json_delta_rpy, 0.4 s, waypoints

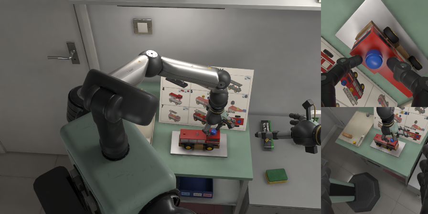R 549 -109 511, -9 78 -61, 97 -8 -24, 126, tips 0 -75 145, 23 74 147, 0 74 147, -23 74 147. L 588 206 117, -1 1 -100, -100 -7 1, 35, tips 0 27 145, 23 -102 129, 0 -25 147, -23 -103 129. Base. Camera -109 -486 1443, 34 54 -77, 83 -56 -3

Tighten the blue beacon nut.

{"right": {"position": {"x": 0.2, "y": -0.1, "z": -0.1}}, "left": {"position": {"x": 0.5, "y": -0.7, "z": -0.3}, "rotation": {"roll": 0.0, "pitch": 0.0, "yaw": -0.2}, "grip": 0.20, "thumb": {"thumb_x": 0.0, "thumb_y": -5.0, "thumb_z": 0.0}, "index": {"index_x": 0.0, "index_y": 0.1, "index_z": -0.1}, "middle": {"middle_x": 0.0, "middle_y": 5.0, "middle_z": 0.0}, "ring": {"ring_x": 0.0, "ring_y": 0.0, "ring_z": 0.1}}, "base": {"forward": 0.0, "left": 0.1, "turn_left": 0.0}}
